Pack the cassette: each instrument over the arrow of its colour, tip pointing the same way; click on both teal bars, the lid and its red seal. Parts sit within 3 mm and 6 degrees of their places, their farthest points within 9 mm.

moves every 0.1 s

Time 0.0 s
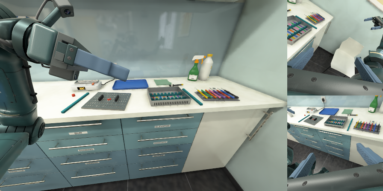C529 R609506270450551570580496560110e620537188 L486512303590541515527474408110e402556302 E504528

hold
hold
B501499501
B502499501
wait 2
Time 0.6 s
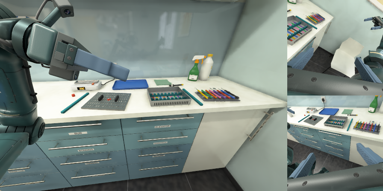C529 R609506270450551570580496560110e620537188 L486512303590541515527474408110e402556302 E504528

B501500501
B503499502
B504498503
B504498503
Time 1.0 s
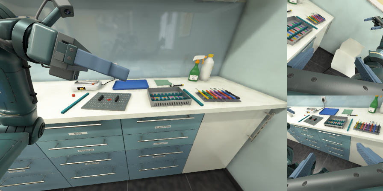C529 R609506270450551570580496560110e620537188 L486512303590541515527474408110e402556302 E504528

B505498503
B506497503
B507497504
B507497505
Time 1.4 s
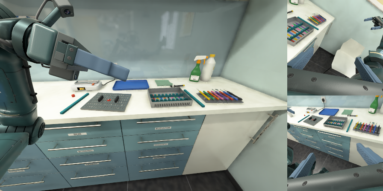C529 R609506270450551570580496560110e620537188 L486512303590541515527474408110e402556302 E504528

B508497505
B508496505
B509496505
B509496506
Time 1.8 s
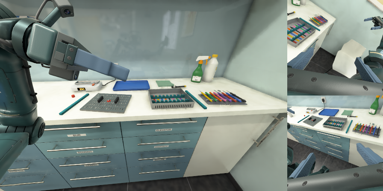C529 R609506270450551570580496560110e620537188 L486512303590541515527474408110e402556302 E504528

B510496506
B510495507
B510495507
B510495507
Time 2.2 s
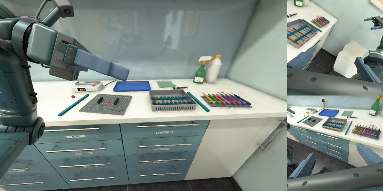C529 R609506270450551570580496560110e620537188 L486512303590541515527474408110e402556302 E504528

B511496506
B511496506
B510496506
B510495506
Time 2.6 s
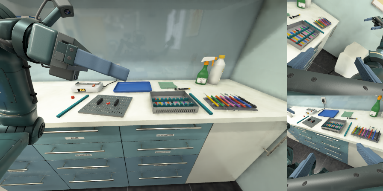C529 R609506270450551570580496560110e620537188 L486512303590541515527473408110e402556302 E504528

B510495506
B509496506
B509496506
B508496505
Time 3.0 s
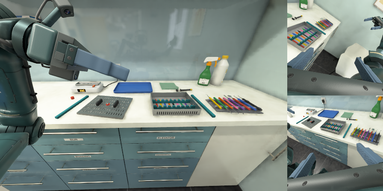C529 R609506270450551570580496560110e620537188 L486512303590541515527474408110e402556302 E504528

B508496505
B507497505
B507498504
B506498503
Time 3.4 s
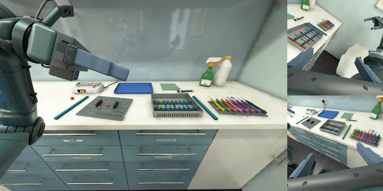C529 R609506270450551570580496560110e620537188 L486512303590541515527474408110e402556302 E504528

B505498503
B504498503
B503498502
B502499502
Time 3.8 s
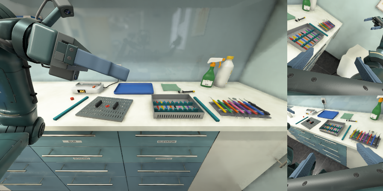C529 R609506270450551570580496560110e620537188 L486512303590541515527474408110e402556302 E504528

B502499501
hold
hold
hold
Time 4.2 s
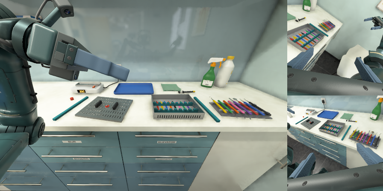C529 R609506270450551570580496560110e620537188 L486512303590541515527474408110e402556302 E504528

hold
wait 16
E499501
E491508
E481519
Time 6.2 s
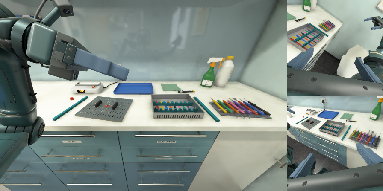C529 R609506271449551569579496561110e621537189 L485511303590541516528474408110e402556301 E503529

E476524
hold
hold
hold
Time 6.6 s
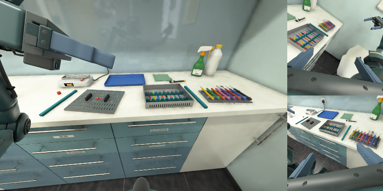C534 R605504280444551565574496567110e623535200 L479510302588541523535474410110e396554294 E499533

hold
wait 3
R500499500 L500499500
R500495500e500495500 L500495500e500495500
R500489500e500489500 L500489500e500489500
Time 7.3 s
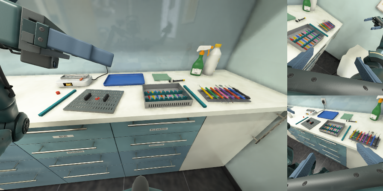C534 R605504281444551565574496567110e623535200 L479509302588541523536473410110e396555294 E499534

R500483500e500483499 L500483500e500483500
R500478500e500479501 L500478500e500478500
R500473500e501475503 L500473500e501473501
R500472500e501474503 L500472500e501472501
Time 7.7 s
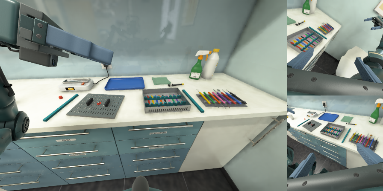C534 R605503281444551565574496567110e624535201 L479508302588541523536474410110e396554294 E499534

R500474500e500475501 L500474500e501474501
R500478500e500478499 L500479500e500479500
R500479500e500479499 L500480500e500480499
R500477500e500477500 L500477500e500477500
